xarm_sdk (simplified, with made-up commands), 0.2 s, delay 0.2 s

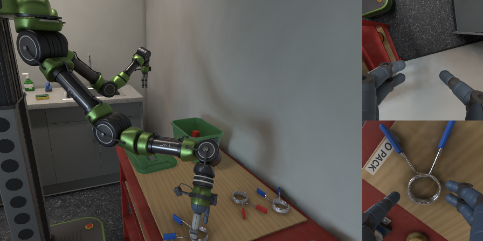R 479 -707 45, 0 0 -100, 65 76 0, 71, tips 0 -45 145, 12 44 146, -12 44 147. L 627 458 261, 0 -1 -100, 36 93 -1, 54, tips 0 36 146, 12 -35 147, -12 -35 147. Base. Camera 187 -1206 598, 38 86 -33, 92 -39 3
right.set_servo_cartesian([479.1, -707.2, 45.2, -179.9, 0.0, 139.2])
right.set_gripper_position(480)
right.move_thumb(0.0, -44.7, 145.1)
right.move_index(11.5, 43.7, 146.5)
right.move_middle(-11.5, 43.6, 146.5)
left.set_servo_cartesian([627.0, 458.2, 260.7, -179.6, 0.0, 158.9])
left.set_gripper_position(361)
left.move_thumb(0.0, 35.7, 145.8)
left.move_index(11.5, -34.9, 146.6)
left.move_middle(-11.5, -34.9, 146.7)
base.move(0.0, 0.0, 0.0)

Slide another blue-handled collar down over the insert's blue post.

right.set_servo_cartesian([480.1, -707.4, 25.9, -179.9, 0.2, 139.2])
right.set_gripper_position(483)
right.move_thumb(0.0, -45.0, 145.1)
right.move_index(11.5, 43.4, 146.4)
right.move_middle(-11.5, 44.0, 146.5)
left.set_servo_cartesian([626.8, 458.3, 260.7, -179.6, 0.0, 158.9])
left.set_gripper_position(365)
left.move_index(11.5, -35.4, 146.6)
left.move_middle(-11.5, -35.6, 146.7)
